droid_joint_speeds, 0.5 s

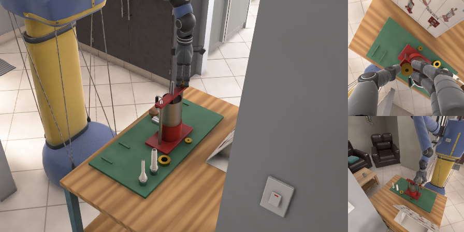R joints 119 16 -141 92 -46 25 -139, 855 -125 1140, 2 0 -100, 55 -83 1, 23, tips 0 -23 177, 15 23 178, -15 22 178. Torso joints 894. Base. Camera 1561 -1261 2030, -42 65 -63, 82 58 5

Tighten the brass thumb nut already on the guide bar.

[-0.17, 0.11, 0.33, -0.08, -0.38, -0.11, 1.80, 0.97, 0.000, 0.029, -0.009, 0.000, -0.021, -0.007, 0.000, -0.022, -0.007, 0.000, 0.000, 0.000, 0.000]
